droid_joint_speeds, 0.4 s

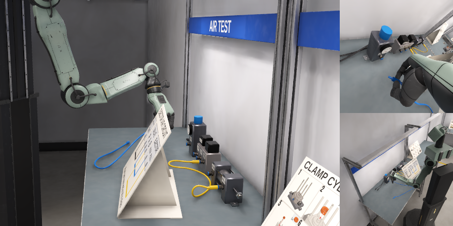R joints -48 10 101 -27 -105 69, 446 297 107, -19 7 -98, 84 -50 -20, 0, tips 23 44 127, 25 68 130, 8 54 76, -14 52 67. Torso joints 830. Base. Camera 1143 -1322 565, -37 91 -21, 92 38 3

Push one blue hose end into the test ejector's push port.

[0.51, 0.21, -0.27, 0.08, -0.01, 0.18, 1.00, 0.000, 0.000, 0.000, 0.000, 0.000, 0.000, 0.000, 0.000, 0.000, 0.000, 0.000, 0.000, 0.000, 0.000, 0.000, 0.000]
